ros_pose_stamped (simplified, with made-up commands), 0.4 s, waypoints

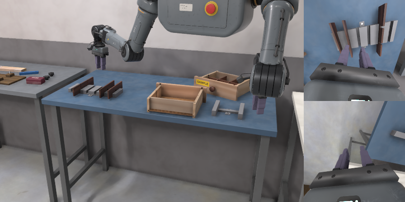R 156 -195 132, 1 0 -100, 79 61 1, 36. L 223 742 168, -1 2 -100, 13 99 2, 33. Base. Camera -1108 -471 654, 78 50 -37, 54 -84 -1
right_pose: {position: {x: 0.1561, y: -0.1947, z: 0.1319}, orientation: {x: 0.439, y: 0.898, z: 0.004, w: 0.002}}
right_gripper: {position: 0.0360}
left_pose: {position: {x: 0.2231, y: 0.7416, z: 0.1684}, orientation: {x: -0.064, y: -0.998, z: -0.012, w: 0.003}}
left_gripper: {position: 0.0333}
base: {forward: 0.0000, left: 0.0000, turn_left: 0.000}

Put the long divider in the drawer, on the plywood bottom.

right_pose: {position: {x: 0.1563, y: -0.1947, z: 0.1311}, orientation: {x: 0.440, y: 0.898, z: 0.002, w: 0.003}}
left_pose: {position: {x: 0.2004, y: 0.8738, z: 0.1974}, orientation: {x: 0.115, y: -0.993, z: 0.001, w: -0.001}}
base: {forward: -0.0001, left: 0.0001, turn_left: 0.000}
